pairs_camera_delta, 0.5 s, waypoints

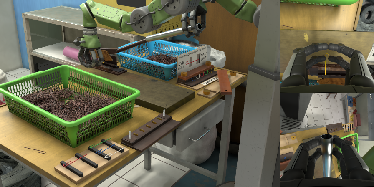R 195 -229 1347, -16 96 -25, -66 -29 -69, 0, tips 19 -8 146, 18 1 144, -18 3 145, -18 -5 146. L -224 -117 1605, -4 94 34, -77 -24 58, 0, tips 18 8 130, 18 -5 130, -18 -11 131, -18 11 131. Base. Camera 621, -1 -91 -41

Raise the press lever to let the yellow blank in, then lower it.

R: position x=-1 y=-1 z=-2 rotation rx=+0.0 ry=+0.1 rz=-0.1 grip=+1 thumb thumb_x=+0 thumb_y=+31 thumb_z=-22 index index_x=+0 index_y=-39 index_z=-33 middle middle_x=+0 middle_y=-41 middle_z=-35 ring ring_x=+0 ring_y=+43 ring_z=-36 | L: position x=+6 y=+11 z=+25 rotation rx=+0.5 ry=-0.5 rz=+0.1 thumb thumb_x=+0 thumb_y=-1 thumb_z=-1 index index_x=+0 index_y=+2 index_z=-1 middle middle_x=+0 middle_y=+4 middle_z=-2 ring ring_x=+0 ring_y=-4 ring_z=-2 | base forward=+0 left=+0 turn_left=+0.0
